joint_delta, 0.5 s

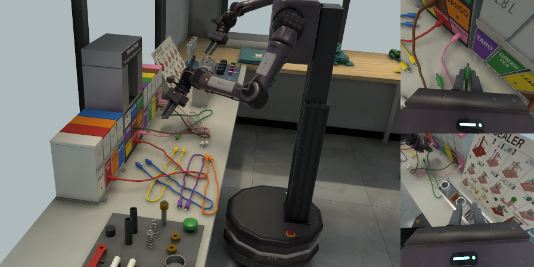R joints 49 100 -65 123 -35 15 68, 442 -301 1015, 43 51 -74, 77 -64 0, 24. L joints 21 31 -42 95 -11 -83 90, 560 222 853, 46 37 -81, 63 -78 0, 14. Torso joints 783. Base. Camera 197 1941 1620, 11 -89 -44, -99 -14 5

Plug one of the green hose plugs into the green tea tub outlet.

R500499500499499500500500 L484591447600470610447486 B500500500
